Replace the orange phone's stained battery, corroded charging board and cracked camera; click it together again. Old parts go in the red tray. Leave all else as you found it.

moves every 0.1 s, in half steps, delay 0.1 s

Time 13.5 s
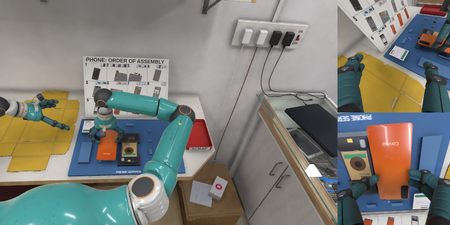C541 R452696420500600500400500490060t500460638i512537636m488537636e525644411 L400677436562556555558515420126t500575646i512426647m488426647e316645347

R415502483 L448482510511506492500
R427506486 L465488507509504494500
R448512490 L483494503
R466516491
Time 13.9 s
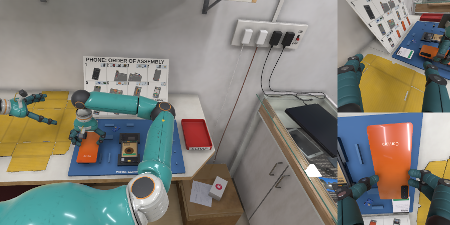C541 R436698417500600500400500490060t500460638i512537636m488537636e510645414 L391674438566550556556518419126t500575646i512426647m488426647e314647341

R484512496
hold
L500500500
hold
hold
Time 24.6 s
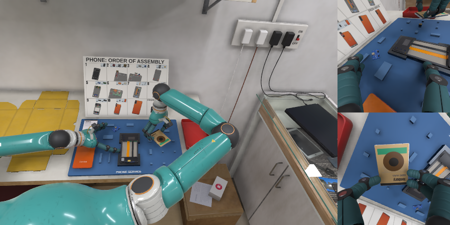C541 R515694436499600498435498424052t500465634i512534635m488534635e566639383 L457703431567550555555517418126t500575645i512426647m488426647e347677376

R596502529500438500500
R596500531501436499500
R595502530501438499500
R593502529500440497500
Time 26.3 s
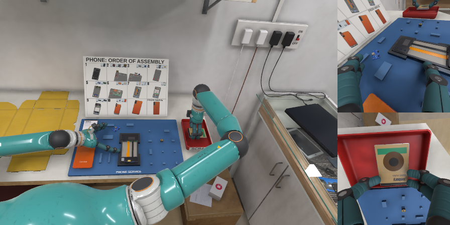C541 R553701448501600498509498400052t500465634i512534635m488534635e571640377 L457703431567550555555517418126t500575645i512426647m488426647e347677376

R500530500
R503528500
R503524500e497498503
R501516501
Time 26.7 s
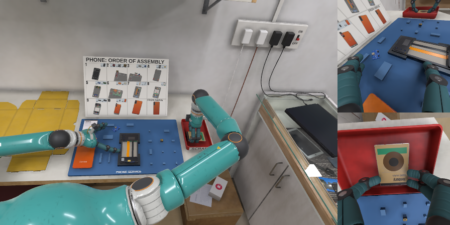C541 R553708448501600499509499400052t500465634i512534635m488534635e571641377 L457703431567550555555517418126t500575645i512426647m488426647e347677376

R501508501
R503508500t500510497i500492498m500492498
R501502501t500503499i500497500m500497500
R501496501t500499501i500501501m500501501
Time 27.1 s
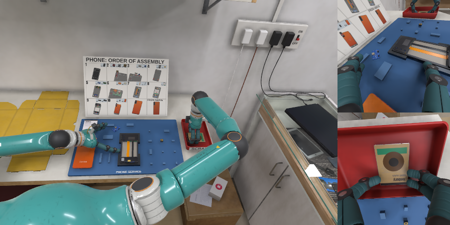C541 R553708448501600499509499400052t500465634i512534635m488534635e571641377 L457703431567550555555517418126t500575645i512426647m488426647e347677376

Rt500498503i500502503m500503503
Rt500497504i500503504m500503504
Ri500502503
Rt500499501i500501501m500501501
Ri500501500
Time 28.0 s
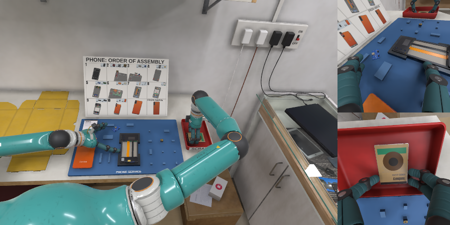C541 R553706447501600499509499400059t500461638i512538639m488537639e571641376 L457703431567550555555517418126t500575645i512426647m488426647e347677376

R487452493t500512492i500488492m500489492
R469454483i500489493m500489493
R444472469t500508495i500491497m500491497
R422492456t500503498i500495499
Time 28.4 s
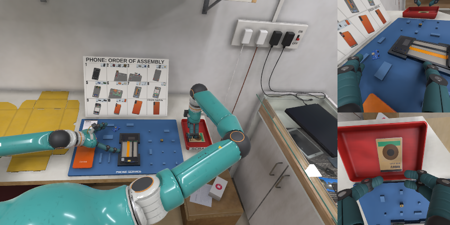C541 R546697444501600499509499400037t500472630i512526631m488526631e572638375 L457703431567550555555517418126t500575645i512426647m488426647e347677376

R412500449499500501500t500502500
R410500449t500502500
R410502449t500502500
R410502449t500502500
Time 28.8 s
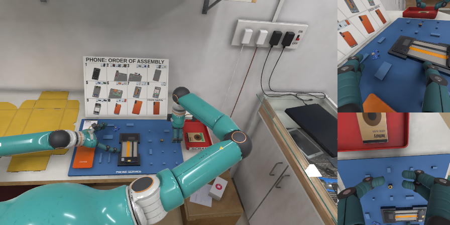C541 R528697434501600499509499400032t500474630i512523631m488523631e572637374 L457703431567550555555517418126t500575645i512426647m488426647e347677376

R410500449e486502523
R408500447e483504528
R410500449e474506537
R410502449
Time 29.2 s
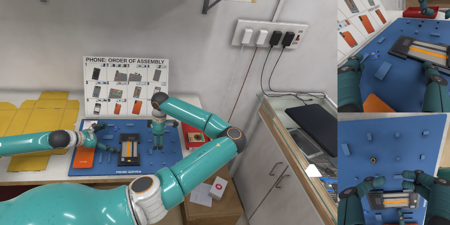C541 R508697422501600499509499400030t500476630i512523631m488523631e569638379 L457703431567550555555517418126t500575645i512426647m488426647e347677376

R410502449497500503500
R412500449
R421502455
R434506462 Lt500501500
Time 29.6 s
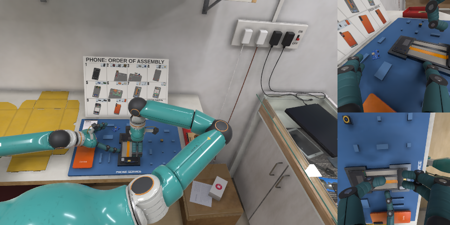C541 R488697411501600499509499400030t500476630i512523631m488523631e560641390 L457703431567550555555517418126t500575645i512426647m488426647e347677376

R451514473
R469520483
R486514491
R497506497
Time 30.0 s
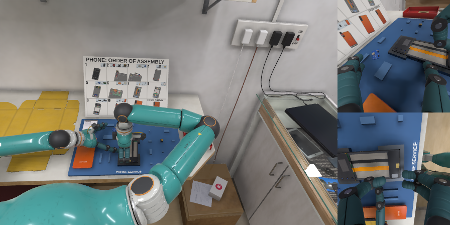C541 R477700406501600499509499400030t500476630i512523631m488523631e551645398 L457703431567550555555517418126t500575646i512426647m488426647e347677376

hold
hold
hold
R503510500
R503522500
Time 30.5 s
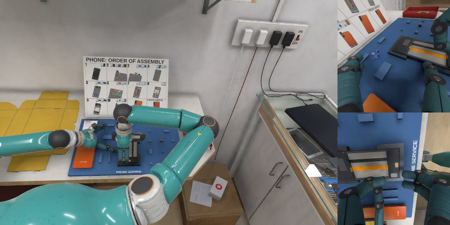C541 R477701406501600499509498400030t500476630i512523631m488523631e551645398 L457703431567550555555517418126t500575646i512426647m488426647e347677376

R504526501
R504522501 Lt500502499
R503518500
R500512500
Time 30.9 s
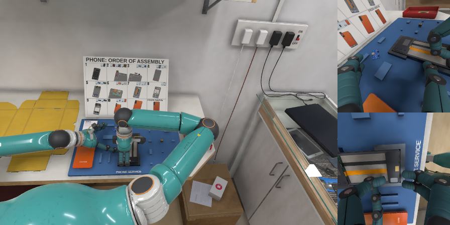C541 R478705406501600498509498400030t500476630i512523631m488523631e552647398 L457703431567550555555517418126t500575646i512426647m488426647e347677376

R501510501
R501508501
R503506500
hold
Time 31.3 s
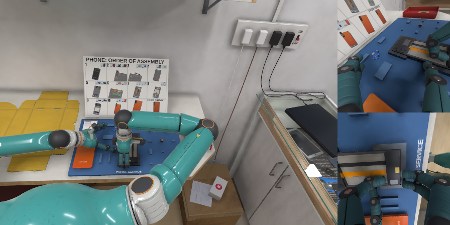C541 R478707406501600499509499400030t500476630i512523631m488523631e552648398 L457703431567550555555517418126t500575646i512426647m488426647e347677376

hold
R501500501
Lt500502499
hold
Rt500504500i500495500m500495500
hold
Rt500504500i500495500m500495500
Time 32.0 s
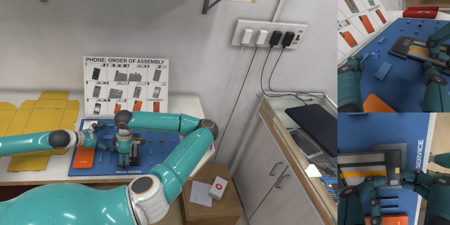C541 R478707406501600499509498400025t500479630i512520631m488520631e552648398 L457703431567550555555517418126t500575645i512426647m488426647e347677376

Rt500503500i500499500m500499500
Rt500500499i500498499m500498499 Lt500502499
Rt500503497i500495497m500495497
Rt500507495i500492496m500492496
Rt500508495i500491496m500492496
Rt500509495m500491496
hold
R501498501
R501496501
R503492503
R503490503
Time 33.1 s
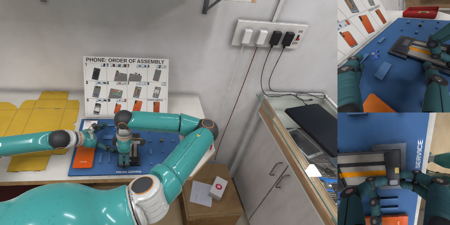C541 R478707405501600498509498400022t500480629i512519631m488519630e552648398 L457703431567550555555517418126t500575645i512426647m488426647e347677376

R501490501t500506497i500494498m500494498
R501492501t500503499i500496499m500496499 Lt500501499
R503492500t500501500i500498500m500498500
R501488499
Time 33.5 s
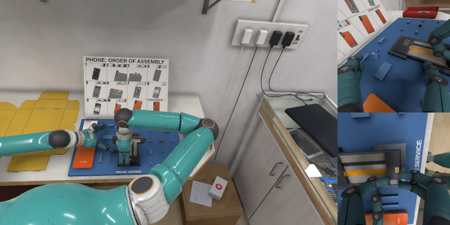C541 R478705406501600499509499400017t500482629i512516630m488516630e552647398 L457703431567550555555517418126t500575645i512426647m488426647e347677376

R500482500 Lt500501500
R501478501e499482499
R503482500 Lt500500501
hold
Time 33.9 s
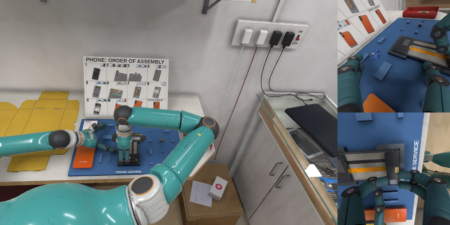C541 R478701406501600499509499400017t500482629i512516630m488516630e552644398 L457703431567550555555517418126t500575645i512426647m488426647e347677376

Lt500499501
hold
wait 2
R510500518501512499500
R520498540501524499500
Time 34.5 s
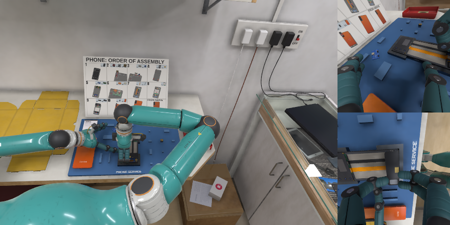C541 R478700405501600499509499400017t500482629i512516630m488516630e552644398 L457703431567550555555516418126t500574646i512426647m488426647e347677376

R531498562500536500500 Lt500501499
R539498576500548500500
R544496586500554500500
R546496592500558500500
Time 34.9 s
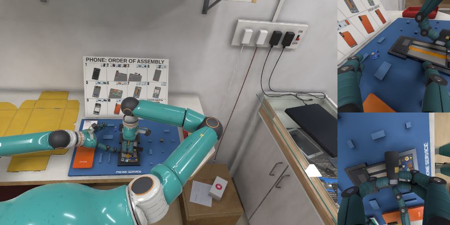C541 R485699420501600498477499403017t500482629i512516630m488516630e555644395 L457703431567550555555517418126t500575645i512426647m488426647e347677376

R546496595501560499500
R546496595501560499500
R545496593503558500500i500499500e489496508 Lt500500501
R548496593503558500500 Lt500499501
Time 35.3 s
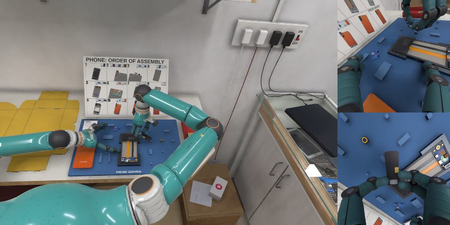C541 R495698441500600498437499423017t500482629i512516630m488516630e554644396 L457703431567550555555517418126t500575645i512426647m488426647e347677376

R546496592501558499500
R544500586501554499500
R534508574503542500500
R527516555503530500500
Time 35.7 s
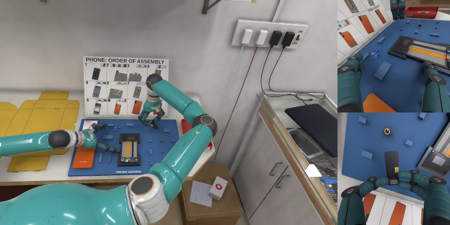C541 R505697460500600499410499455017t500482629i512516630m488516630e548645401 L457703431567550555555516418126t500574646i512426647m488426647e347677376

R520526537501516499500
R511530523 Lt500500499
R506520511 Lt500501499
R503508503
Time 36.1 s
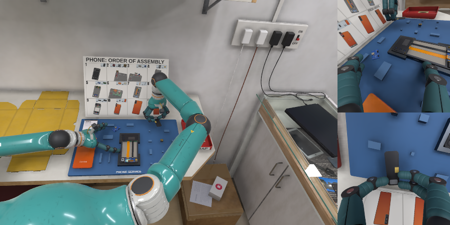C541 R508703467500600499406500465017t500482629i512516630m488516630e545648403 L457703431567550555555516418126t500574645i512426647m488426647e347677376

hold
Lt500500501
Lt500499501
hold
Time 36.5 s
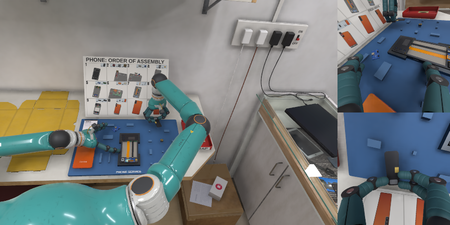C541 R508703467500600499406500465017t500482629i512516630m488516630e545648403 L457703431567550555555517418126t500575645i512426647m488426647e347677376

hold
R501512501t500502499i500500501
R500522500499500501500
R500524500m500498499
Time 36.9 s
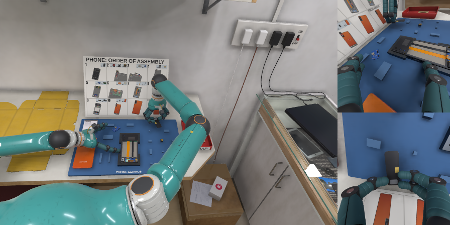C541 R508705467500600499406500465017t500482629i512516630m488516630e545649403 L457703430567550555555517418126t500574646i512426647m488426647e347677376

R501520501
R501516501
R500510500
R500508500501500501500
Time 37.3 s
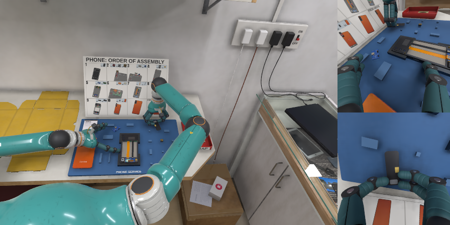C541 R508708467500600499406500465017t500482629i512516631m488516630e545651403 L457703430567550555555516418126t500574646i512426647m488426647e347677376

R501508501t500501499m500498499
Rm500499500 Lt500500499
Rt500499500i500501500m500501500
Rt500498500i500502500m500503500
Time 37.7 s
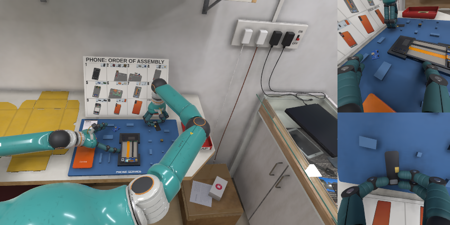C541 R508709467499600499406499465017t500482628i512516631m488516631e545651403 L457703430567550555555517418126t500574645i512426647m488426647e347677376

Rt500496500i500504500m500504500 Lt500500501
Rt500495501i500505500m500505500 L507506501t500499501
Rt500487501i500513500m500512500 Lt500499501
Rt500482503i500514502m500513502 Lt500498501
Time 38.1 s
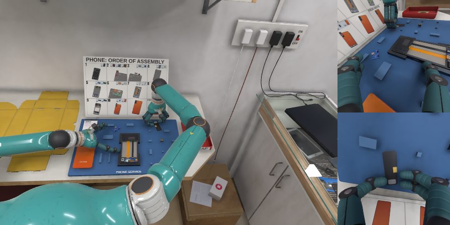C541 R508709467499600499406499465026t500477629i512520631m488520631e545651403 L457703430567550555555517418126t500574646i512426647m488426647e347677376

Rt500483502i500511501m500511501
Rt500491502
Rt500494503i500504502m500504502
R503502500t500497504m500503503
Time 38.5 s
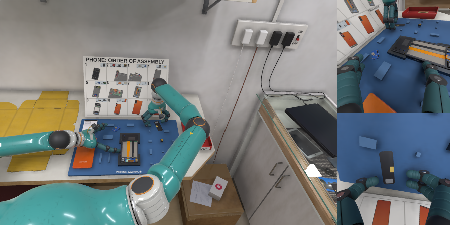C541 R508709467500600500406499465055t500461631i512533632m488533632e545651403 L457703430567550555555517418126t500574646i512426647m488426647e347677376

R503500500t500498504
hold
R504504501t500499502i500500501
R504500501t500499501
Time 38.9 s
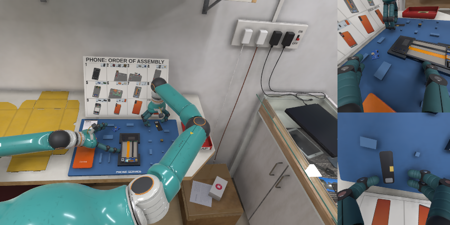C541 R508708467500600500407500464056t500462634i512535634m488535635e545651403 L457703430567550555555517418126t500574646i512426647m488426647e347677376

R504494501t500499501
R504488501
R501482501t500502499e499484501
R500480500
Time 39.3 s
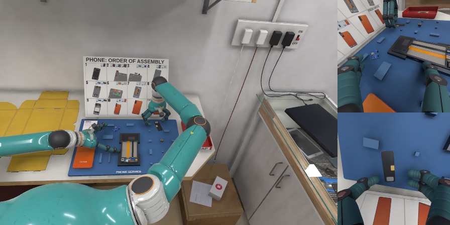C541 R508706467500600499406499465057t500461635i512535635m488535635e545650402 L457703430567550555555516418126t500574646i512426647m488426647e347677376

R501480501t500502499
R501488501
hold
hold
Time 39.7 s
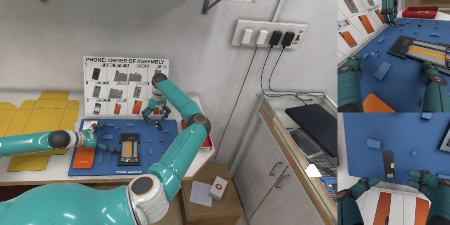C541 R508703467499600499406499465055t500464634i512535635m488535635e545647402 L457703430567550555555517418126t500574646i512426647m488426647e347677376

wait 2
R499484499500504500500t500504497m500499500
R493470493499512501500t500503500i500497500m500497500
R480476480499538501500t500501499i500497496m500496496
R466492466499564499500t500501499i500499500m500499500
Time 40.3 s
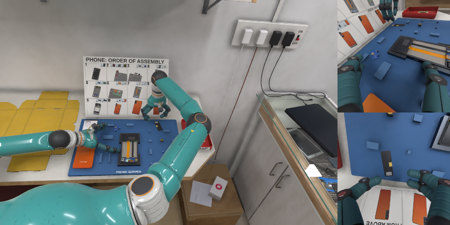C541 R506698465499600499404499472050t500466633i512534635m488534635e545646402 L457703430567550555555517418126t500574646i512426647m488426647e347677376

R458500460500576500500t500502500i500498500m500499500
R456502459499578501500t500501498i500501500m500501500e507494496
R456502459499578501500t500501500i500498498m500498498e503492497
R456500459499578501500t500503500i500496498m500496498e501496499
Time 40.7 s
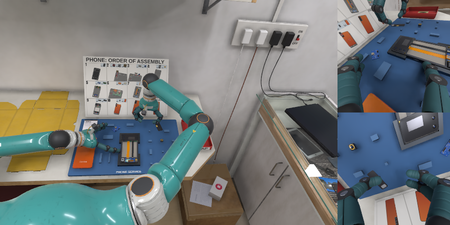C541 R496698455499600500406500535047t500468631i512532633m488532633e547645401 L457703430567550555555516418126t500573646i512426647m488426647e347677376

R456498459499578501500t500499500i500501500m500501500e496492501
R456504459499578501500t500501499i500499500m500499500
R455498460500580500500t500499498i500501498m500501498
R458504457497580500500t500500499i500500499m500500499
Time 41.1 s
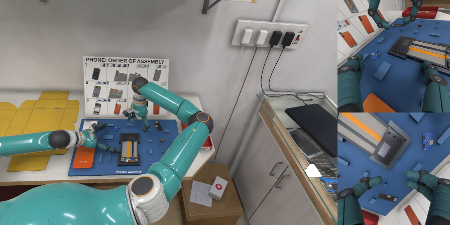C541 R485698446500600501443499582045t500469630i512531632m488531632e546644402 L457703430567550555555517418126t500573646i512426647m488426647e347677376

R456502459500578500500t500503499i500498499m500498499
R458504460500572500500t500499500i500500499m500500499
R466510469499548501500t500499500
R477512477499520501500i500501500m500501500
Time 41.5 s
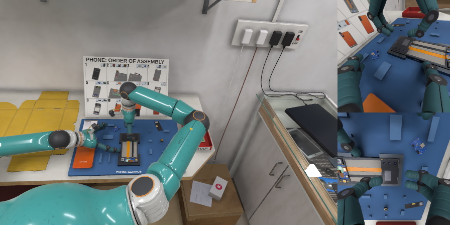C541 R476699438500600501489499599045t500469630i512530630m488530630e543644404 L457703430567550555555517418126t500574646i512426647m488426647e347677376

R489510489
R497504497
hold
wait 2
R503514503
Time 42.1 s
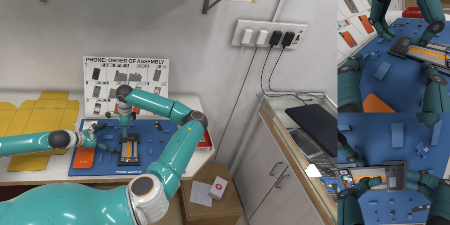C541 R474700436500600501491499600046t500468630i512531631m488531631e542645404 L457703430567550555555517418126t500573646i512426647m488426647e347677376

R503526503e499506501 Lt500499500
R503528503e499504501
R503522503500498500500
R503518503
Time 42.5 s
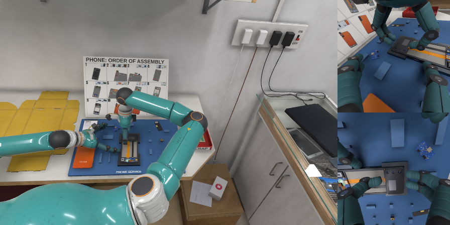C541 R475704437500600501490499600046t500468630i512531631m488531631e542646404 L457703430567550555555516418126t500574646i512426647m488426647e347677376

R501514501 Lt500499501
hold
Lt500498501
hold
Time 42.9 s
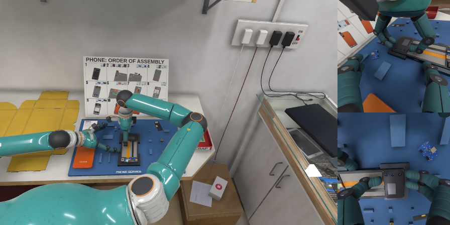C541 R475707437500600501490499599046t500468630i512531631m488531631e542647404 L457703430567550555555517418126t500573646i512426647m488426647e347677376

R501502501
Rt500506500i500496500m500496500
Rt500507500i500495500m500495500
Ri500495500m500495500
Rt500499499i500498500m500495500
Rt500503498i500497499m500497499
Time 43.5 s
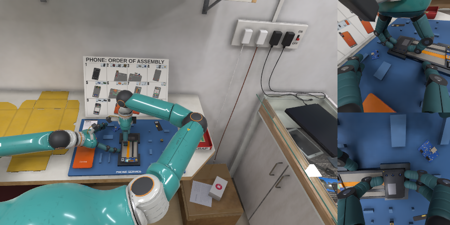C541 R475707437500600501490499599040t500471631i512528631m488528631e542647404 L457703430567550555555517418126t500573646i512426647m488426647e347677376

Rt500507496i500494497m500494497
Rt500511496i500493497m500493497
hold
R501500501t500511496i500491497m500491497
R501498501
R501494501t500511495 Lt500498501
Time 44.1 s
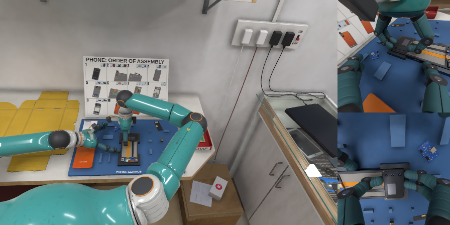C541 R475707437500600500490500599040t500471630i512528631m488527631e542647404 L457703430567550555555517418126t500573646i512426647m488426647e347677376

R501492501t500512495m500492497
R501492501t500506498i500495499m500495499
R501488501t500503498i500498499m500498499
R501490501
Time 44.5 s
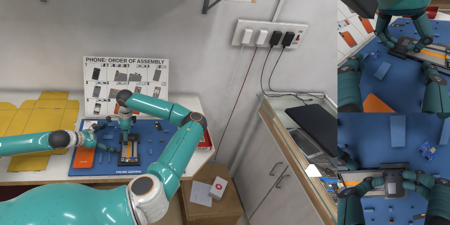C541 R475706437500600501490499599032t500475629i512524630m488524630e542647404 L457703430567550555555516418126t500573646i512426647m488426647e347677376

R501490501
R503486500
R503480500 Lt500499501
R501480501
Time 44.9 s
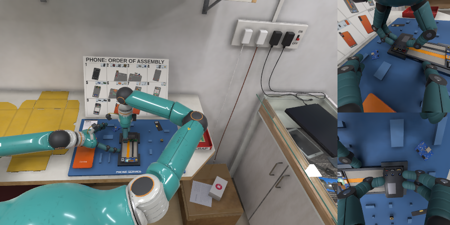C541 R475702437500600501490500599033t500475629i512524630m488524630e542645404 L457703430567550555555516418126t500573646i512426647m488426647e347677376

R501488501
Lt500499500
R500500500
Lt500500499
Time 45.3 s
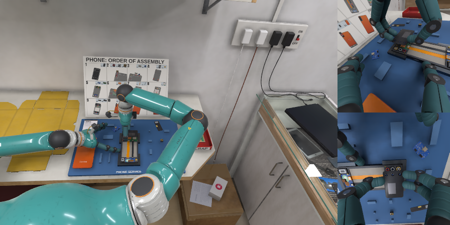C541 R475700437500600501490499599033t500474629i512524630m488524630e542644404 L457703430567550555555516418126t500573647i512426647m488426647e347677376

Lt500501499
hold
hold
R514500517500494500500
R527498538500486500500 Lt500500501
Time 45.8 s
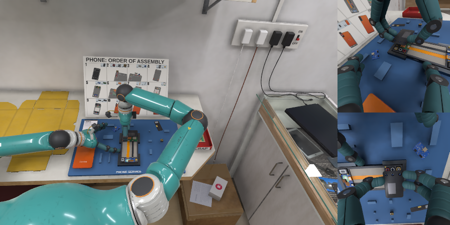C541 R475700437500600501489499599033t500474629i512525630m488524630e542644404 L457703430567550555555517418126t500574645i512426647m488426647e347677376

R541498558500478500500 Lt500499501
R548498568500474500500
R548500568500476500500
R539506560500478500500
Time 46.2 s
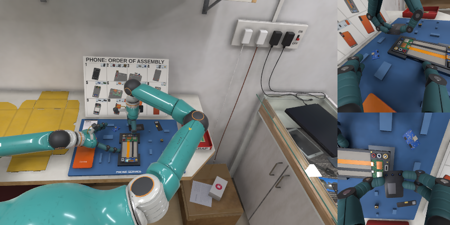C541 R483699448500600500475500597033t500474629i512525630m488524630e543645404 L457703430567550555555517418126t500574646i512426647m488426647e347677376

R528516543501486499500
R518524527
R511518514
hold
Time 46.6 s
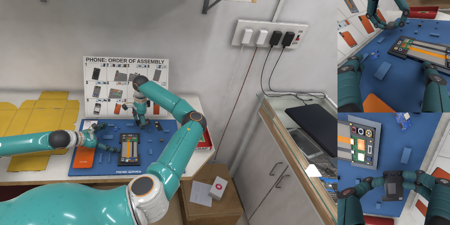C541 R489702458501600500465500594033t500474629i512525630m488524630e541647405 L457703430567550555555516418126t500574646i512426647m488426647e347677376

Lt500501500
hold
hold
R501512501t500503500i500497500m500497500 Lt500501499
R501522501501500501500
